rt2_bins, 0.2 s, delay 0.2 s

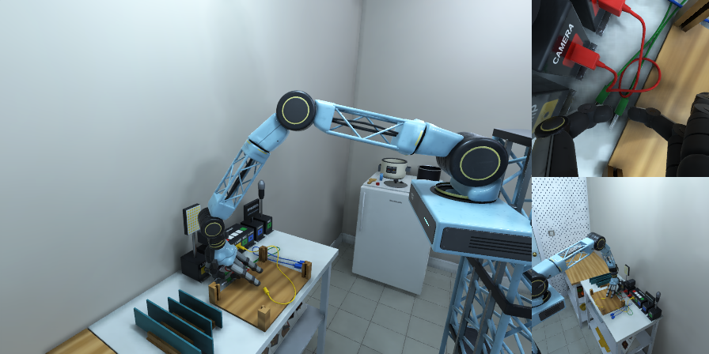R 793 35 19, -8 -28 -96, -99 -9 10, 21, tips 0 -23 158, 30 122 159, 0 21 160, -30 124 157. Camera 382 921 710, 27 -92 -28, -96 -29 1

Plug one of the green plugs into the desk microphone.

0 128 128 126 128 128 128 218 128 128 128 128 128 128 128 128 128 128 128 128
